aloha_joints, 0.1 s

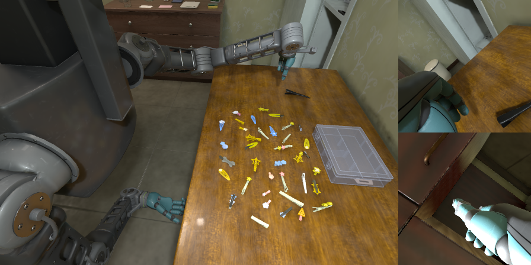R joints -4 3 -94 63 -98 -100 -60, 192 35 616, 71 0 71, 71 0 -71, 0, tips 65 95 80, 23 81 105, 4 85 111, -13 79 105. L joints 46 51 -24 85 17 -108 74, 581 555 892, 0 4 -100, -22 -97 -4, 50, tips 15 -14 124, 20 -80 125, 4 -79 125, -12 -80 122. Torso joints 208. Base. Camera 344 -344 1355, -12 71 -69, 99 15 -2
[0.809, 0.887, -0.420, 1.489, 0.296, -1.890, 1.284, 0.52, 0.015, -0.014, 0.124, 0.020, -0.080, 0.125, 0.004, -0.079, 0.125, -0.012, -0.080, 0.122, -0.072, 0.055, -1.647, 1.092, -1.716, -1.744, -1.054, 0.00, 0.065, 0.095, 0.080, 0.023, 0.081, 0.105, 0.004, 0.085, 0.111, -0.013, 0.079, 0.105, 0.208, 0.000, 0.000, 0.000]

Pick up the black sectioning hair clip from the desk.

[0.801, 0.892, -0.416, 1.498, 0.300, -1.892, 1.287, 0.53, 0.014, -0.014, 0.124, 0.021, -0.079, 0.125, 0.004, -0.079, 0.125, -0.012, -0.079, 0.122, -0.076, 0.054, -1.649, 1.090, -1.717, -1.747, -1.054, 0.00, 0.065, 0.095, 0.080, 0.023, 0.081, 0.105, 0.004, 0.085, 0.111, -0.013, 0.079, 0.105, 0.208, 0.020, 0.000, 0.000]
